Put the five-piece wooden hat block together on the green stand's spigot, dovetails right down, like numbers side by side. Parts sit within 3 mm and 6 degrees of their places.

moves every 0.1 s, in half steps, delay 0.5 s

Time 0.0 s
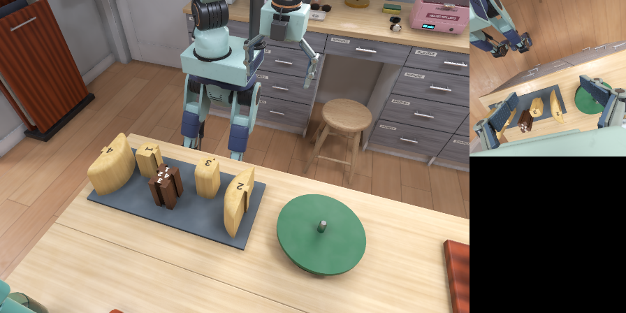C547 R528605415500600500592500462138e491515493

hold
B500501500
B501505500
B502509500
B502514500
B503518500
B504522500
B505526500
B505529500
B505531500
B505534500
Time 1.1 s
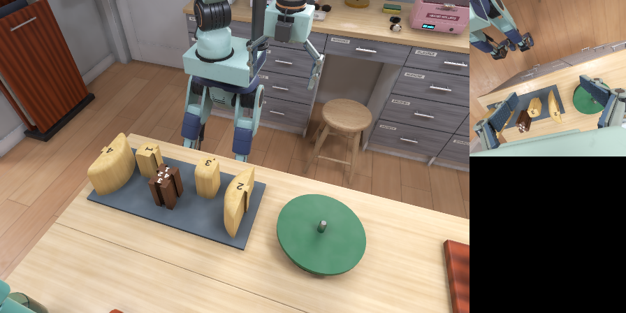C547 R531605413500600500592500462138e494515491

B506536500
B506536500
B507537500
B507537500
B506537500
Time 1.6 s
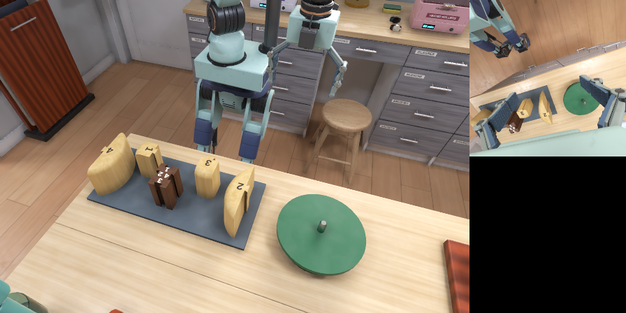C547 R544605405500600500592500462138e506515483

B506535500
B506533500
B505532501
B504529501
B504526500
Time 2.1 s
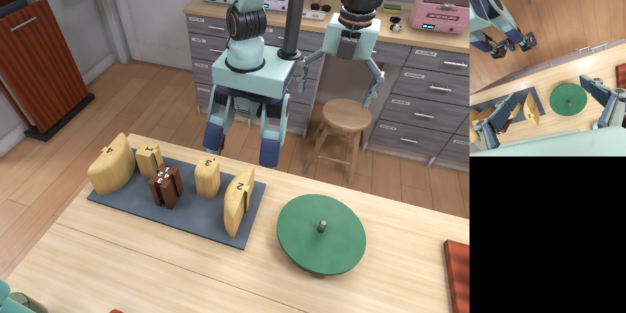C547 R561605394500600500592500462138e524515471

B504521499
B504518500
B503514500
B501509500
B500505500
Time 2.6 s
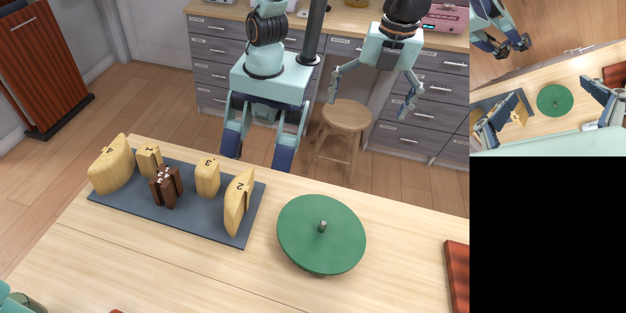C547 R577605384500600500593500462138e539515462

hold
hold
hold
R487502499500504500460
R471508499500510500460
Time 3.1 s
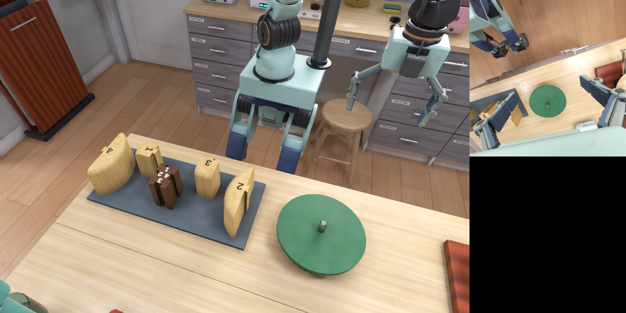C547 R584605379500600500592500462138e547515457

R445514496500518500460
R423518496500526500460
R405522493500532500500
R396524494500534500500
R392528494500536500500
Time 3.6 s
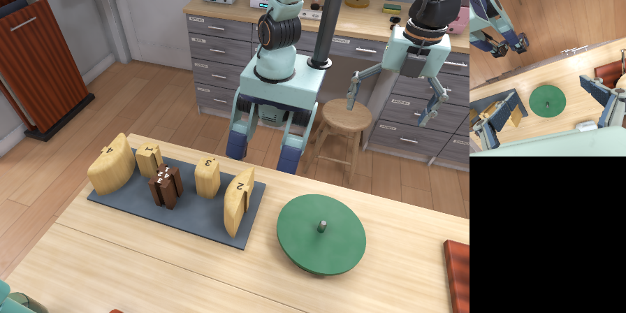C547 R584605379500600500592500461137e547515457

R392528494500536500500
R392526494501536502500
R394526493501536502500
R394526493500534500500
R392528494498536501500
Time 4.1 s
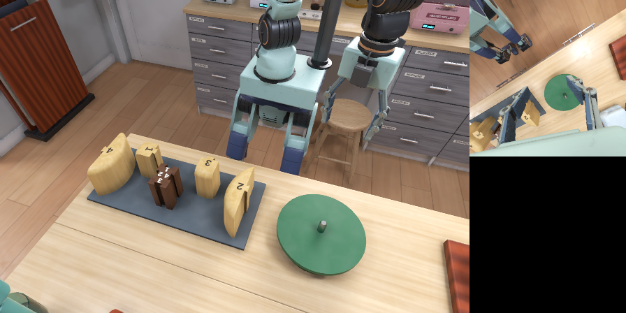C547 R562610377500600500579500439090e542514459

R390528495499536503500
R394526493501536502500
R393526491501536502500
R391528492499536503500
R394528493498534501500
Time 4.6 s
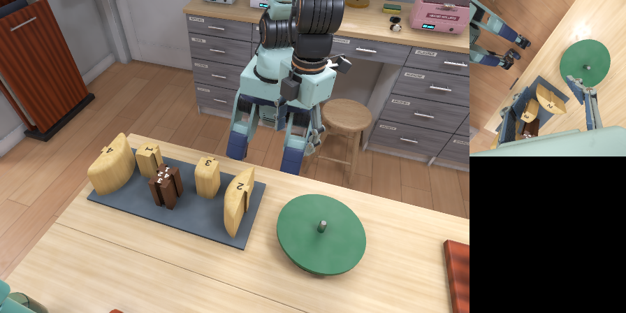C547 R532618376501600501554500416090e538514457

R394528493500534500500
R394528493501536502500
R394528493499536503500
R394528493499536503500
R394530493498534501500
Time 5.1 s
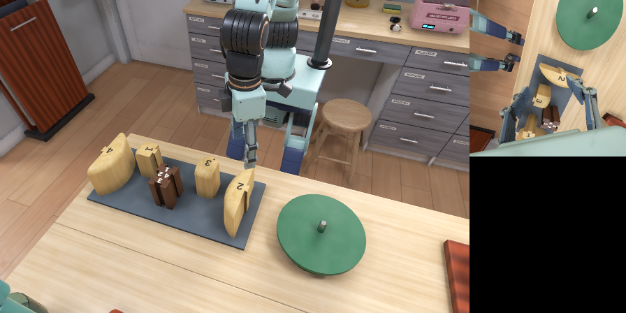C547 R502626374500600500522500403090e532518448

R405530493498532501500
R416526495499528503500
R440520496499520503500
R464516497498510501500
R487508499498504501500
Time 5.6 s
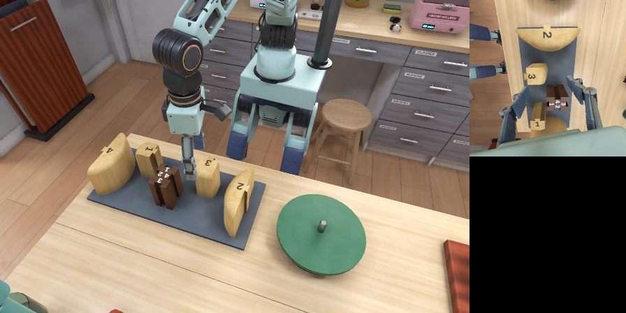C547 R473633372500600501488501401090e522525434

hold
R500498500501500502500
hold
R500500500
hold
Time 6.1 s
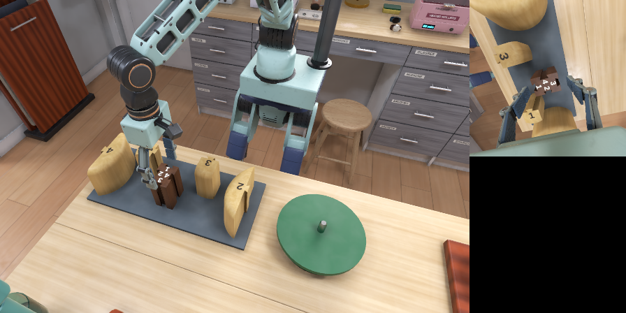C547 R453640371501600500467500406090e512534426

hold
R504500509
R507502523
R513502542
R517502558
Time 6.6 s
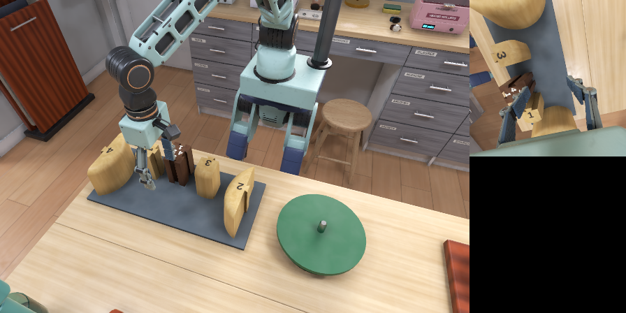C547 R453640371500600500466500406090e512534426

R522504571
R523506573
R520506565
R515506554
R510508535
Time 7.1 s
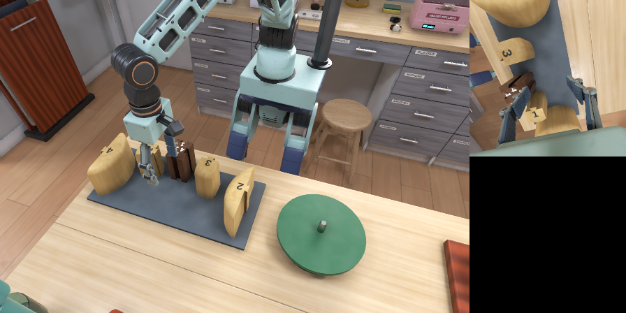C547 R454641376500600500466500406090e513531429

R505514517
R501528504
R500540500
R499538498
R500528500
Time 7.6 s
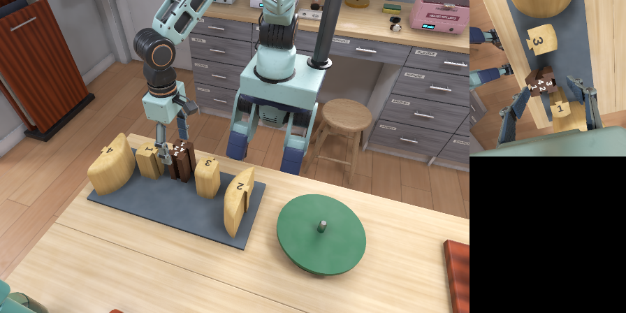C547 R460642394500600500466500406090e517523440

R500516500
R500508500
hold
hold
R500500500500500500460
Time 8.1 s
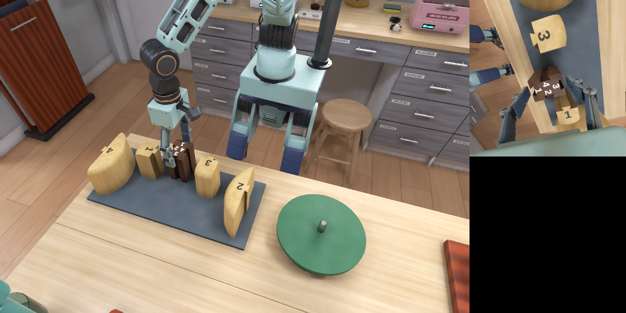C547 R460650396500600501466500406090e516525438

R500500500500500500460
R500500500500500500460
R500500500500500500460
R500500500500500500460
R500500500500500500490
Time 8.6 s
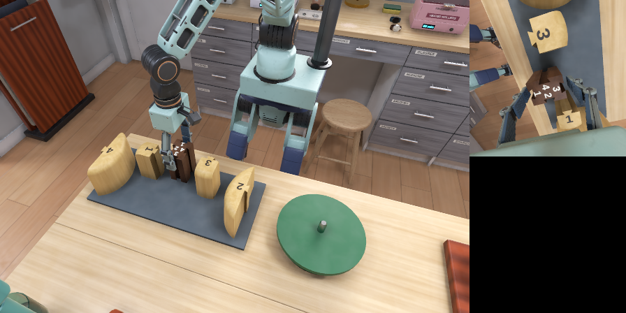C547 R460652396500600500466500406090e515526437

R500500500500500500490
R500500500500500500490
hold
hold
hold
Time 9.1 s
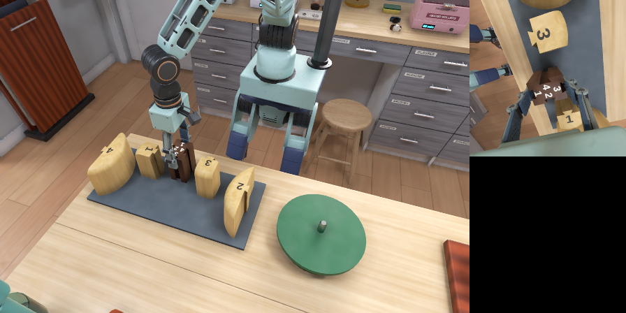C547 R460652396500600500466500406071e515526437

hold
R500488500
R500470500
R500442500
R502416499
R509396496500492500500
R520388490500482500500
R537394479500464500500
R555406465499446498500
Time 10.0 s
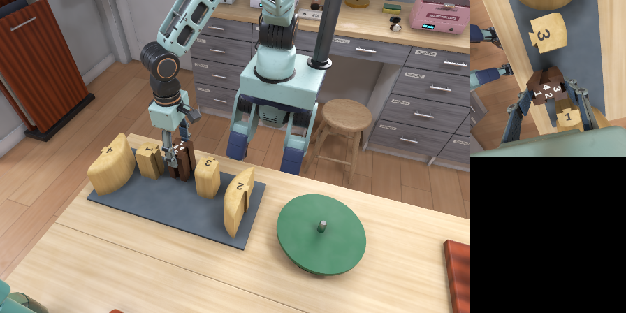C547 R460649396500600500466500406071e516525438

R576424452500426500500
R590446444502414499500
R595468442502408499500
R596482438499404498500
R598494439499404498500
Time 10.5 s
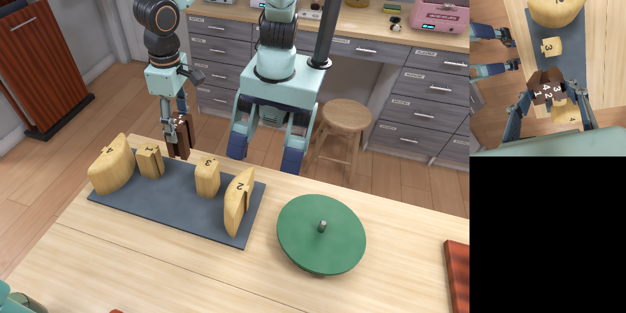C547 R465622393500600500481500402071e523517451

R600502438500402500500
R598512439500404500500
R596516440499404498500
R596522440499402498500
R598526439499402498500e518520454
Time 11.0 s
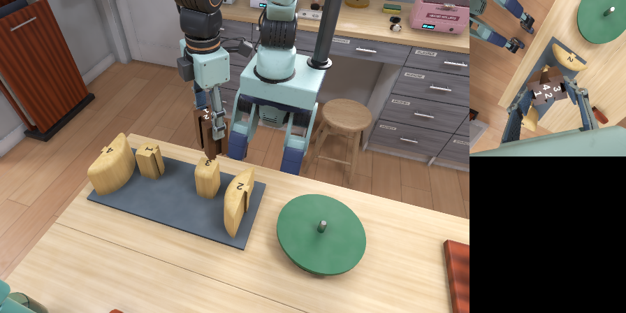C547 R491609377500600500565500424071e529516453

R598530439499404498500
R596534440497406499500
R595540440497406499500
R589540443500410500500
R579538449500422500500
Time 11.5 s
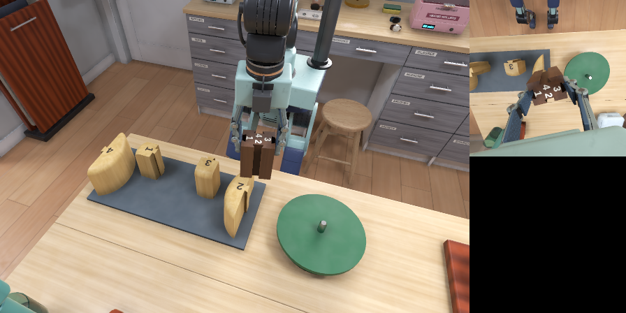C547 R516612362500600501600500498071e531519445

R562534462497440499500
R540526477497460499500
R523518487499476498500
R509510494
hold
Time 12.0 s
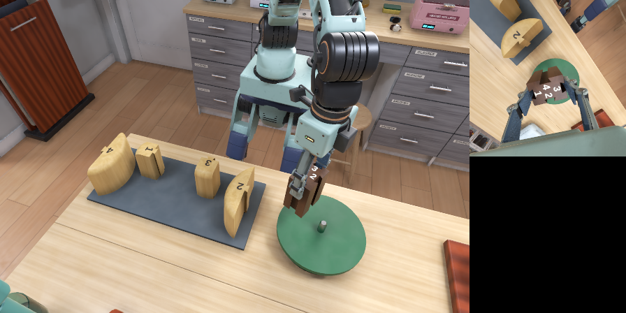C547 R542623345500600501564499577071e536528429

hold
hold
R503504501
R507510501
R507512501
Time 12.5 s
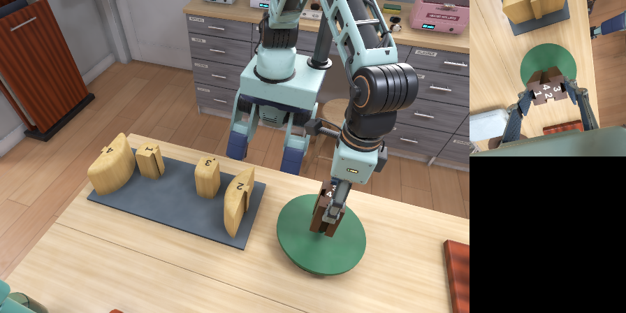C547 R552630339500600501533499594071e538533422

R503512501
R500514500
R500518500
R500522500
R498524501
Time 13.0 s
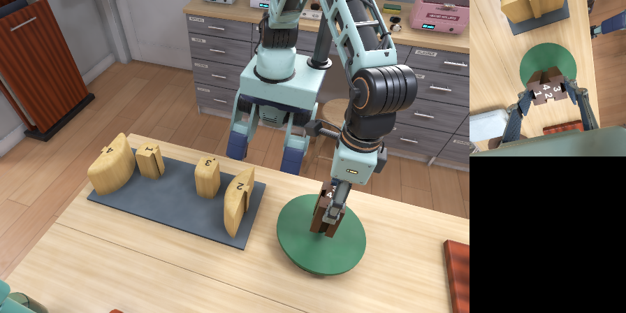C547 R553631339500600501534499594071e538534422

R500522500
R500522500
R500516500
R500508500
hold
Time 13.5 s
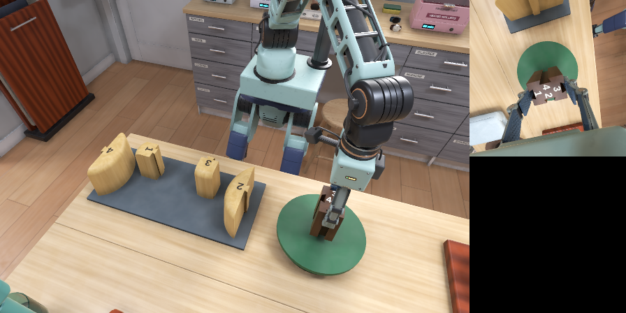C547 R553636339500600501534499594071e538535420

hold
hold
R500500500500498500519
hold
hold
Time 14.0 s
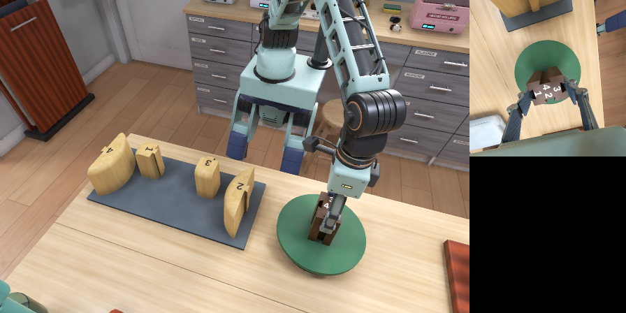C547 R553641339500600501534499594071e538536419

hold
hold
hold
hold
hold
R500488500
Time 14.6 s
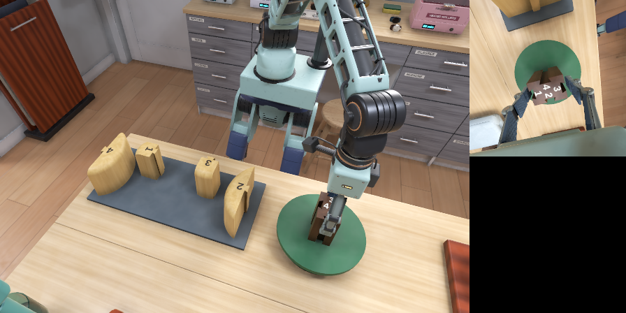C547 R553641339500600501533499594090e538536419

R498474501
R495452504500504500500
R487438510500510500500
R463442521500522500500
R439454535500538500500
R415474547500552500500
R403488554500560500500
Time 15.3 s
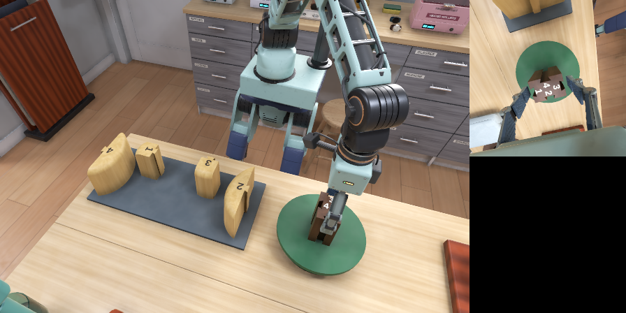C547 R553637339500600501533499594090e538535420

R400502557500562500500
R398512558500562500480
R398520558502562499500
R401522555502560499500
R401526555503562501500
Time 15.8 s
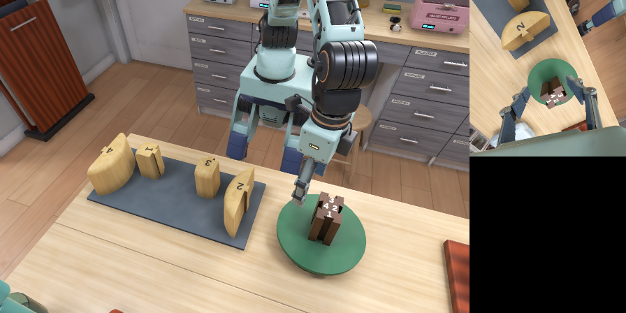C547 R538625348500600500563500578090e534527430

R401528555501562502500
R404534556501560502500
R408536554500558500500
R419534546500550500500
R433530538501540502500
